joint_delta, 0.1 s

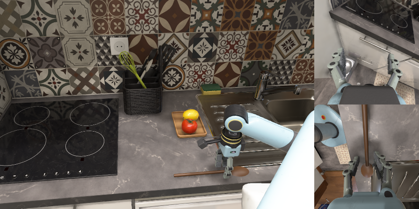R joints -9 42 128 43 -109 160, 299 -357 15, 0 -1 -100, 71 -71 1, 40. L joints 14 22 97 52 -60 -19, 593 258 73, 70 -47 -54, -42 -88 21, 104. Torso joints 529. Camera 88 289 718, 52 -65 -56, -78 -63 1

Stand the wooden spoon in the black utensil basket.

R510477491480488484500
